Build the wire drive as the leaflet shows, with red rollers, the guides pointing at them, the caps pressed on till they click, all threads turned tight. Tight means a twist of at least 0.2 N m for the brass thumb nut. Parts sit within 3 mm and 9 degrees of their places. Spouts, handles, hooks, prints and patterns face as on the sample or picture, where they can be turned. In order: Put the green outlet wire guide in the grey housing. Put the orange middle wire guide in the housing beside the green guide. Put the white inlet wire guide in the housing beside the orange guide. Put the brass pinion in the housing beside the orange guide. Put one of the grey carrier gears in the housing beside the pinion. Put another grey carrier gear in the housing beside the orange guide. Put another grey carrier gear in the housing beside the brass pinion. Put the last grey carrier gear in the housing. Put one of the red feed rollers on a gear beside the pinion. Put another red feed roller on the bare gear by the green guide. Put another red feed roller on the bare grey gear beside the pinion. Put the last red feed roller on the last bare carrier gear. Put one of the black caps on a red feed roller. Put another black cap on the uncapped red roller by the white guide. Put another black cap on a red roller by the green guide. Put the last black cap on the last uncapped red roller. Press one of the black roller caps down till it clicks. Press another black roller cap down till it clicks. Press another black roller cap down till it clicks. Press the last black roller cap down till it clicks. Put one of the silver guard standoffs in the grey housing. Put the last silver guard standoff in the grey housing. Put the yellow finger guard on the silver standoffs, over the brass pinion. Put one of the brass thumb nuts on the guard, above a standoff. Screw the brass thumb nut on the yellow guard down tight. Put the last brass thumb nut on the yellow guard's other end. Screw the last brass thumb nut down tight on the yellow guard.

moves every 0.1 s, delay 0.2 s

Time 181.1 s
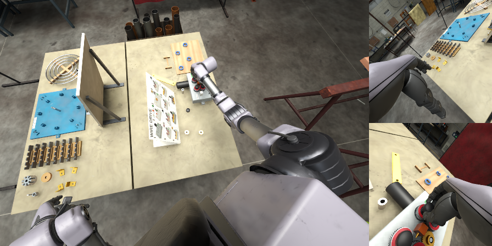C572 R520685394500600500458500591022t515528624i522566626m505566625r488543556l472540551e561636297 L390639209500600500598500482096t515512623i526395624m505394625r484394622l460398603e444642148

R500507500
R500507499
hold
hold
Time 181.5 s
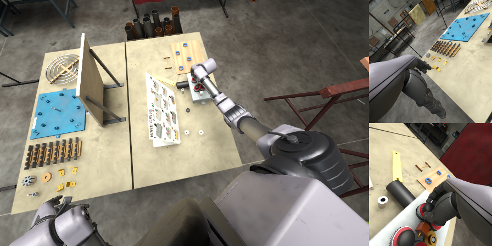C572 R520687394500600500458500591022t515529624i522566626m505566625r488543556l472540551e561636296 L390639209500600500598500482096t515512623i526395624m505394625r484394622l460398603e444642148

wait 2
Rt500506499i500496499m500496499
Rt500502500i500499500m500499500
Rt501500500i500501500m500501500
Rt501500500
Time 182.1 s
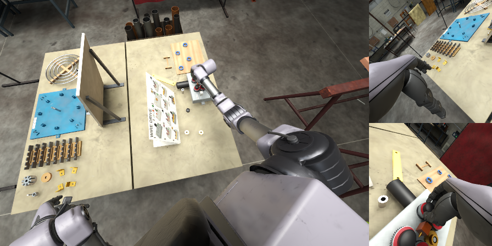C572 R520688394500600500458500591023t515528624i522566626m505566626r488543556l472540551e561636296 L390639209500600500598500482096t515512623i526395624m505394625r484394622l460398603e444642148

Rt500499500i500501500m500501500
Rt500499500i500501500
Rt500497500i500503500m500503500
Rt500497500m500504500
